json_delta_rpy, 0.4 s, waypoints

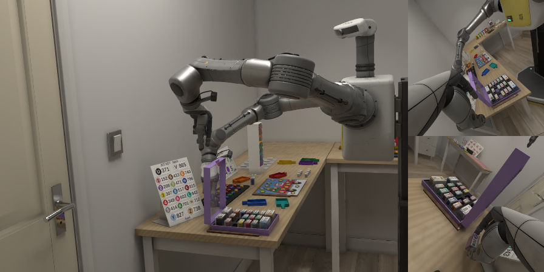R 634 58 59, 0 0 -100, -27 96 0, 16, tips 15 28 134, 17 74 135, 7 47 72, -11 44 63. L 524 390 348, 1 -1 -100, -8 100 -1, 24, tips 14 -23 134, 17 -78 135, 7 -47 80, -11 -43 71. Base. Camera -30 1755 609, 37 -91 -16, -93 -37 -6

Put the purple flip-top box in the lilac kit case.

{"right": {"position": {"x": -0.6, "y": -6.2, "z": 4.0}, "rotation": {"roll": 0.0, "pitch": 0.1, "yaw": 0.0}, "grip": 0.02, "thumb": {"thumb_x": 0.0, "thumb_y": 11.1, "thumb_z": -2.2}, "index": {"index_x": 1.4, "index_y": -11.7, "index_z": -2.8}, "middle": {"middle_x": 0.0, "middle_y": 1.0, "middle_z": -3.9}, "ring": {"ring_x": 0.0, "ring_y": 1.6, "ring_z": -2.9}}, "left": {"position": {"x": 0.3, "y": 0.0, "z": -0.1}, "thumb": {"thumb_x": -0.6, "thumb_y": 0.4, "thumb_z": 0.1}, "index": {"index_x": -0.1, "index_y": 0.3, "index_z": 0.0}, "middle": {"middle_x": -0.1, "middle_y": -0.1, "middle_z": 0.3}, "ring": {"ring_x": 0.0, "ring_y": 0.0, "ring_z": 0.1}}, "base": {"forward": 0.2, "left": 0.0, "turn_left": 0.0}}
